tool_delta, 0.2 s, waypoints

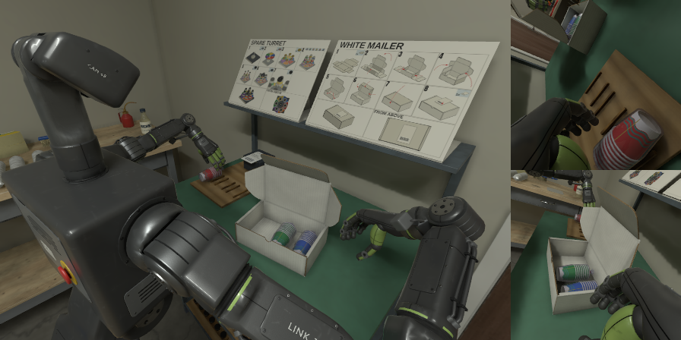R 232 455 445, -36 93 3, -32 -16 94, 43, tips 15 18 124, 21 76 125, 4 76 125, -12 76 122, -28 78 109. L -207 537 1036, 23 95 23, -67 -2 74, 74, tips 15 -2 124, 21 -91 125, 4 -91 125, -13 -91 121, -27 -92 108. Base. Camera 1501, -1 48 88, 100 1 0

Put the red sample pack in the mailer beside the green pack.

R500500500500500500499t500500500i500500500m500501500r500500500l500500500 L506499521500500500501t500500500i500500500m500500500r500500500l500498499 B500500500
